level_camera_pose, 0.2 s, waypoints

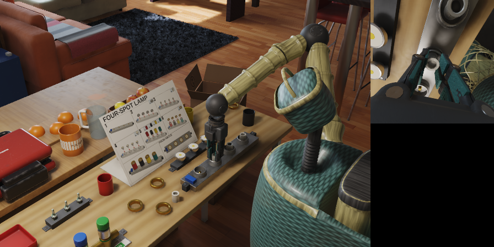R 116 1047 1413, 1 100 0, 80 0 -60, 24. Base. Camera 1120, 0 54 84, 100 1 0
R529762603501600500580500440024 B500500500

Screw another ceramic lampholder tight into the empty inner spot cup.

R529762603501600500578500437041
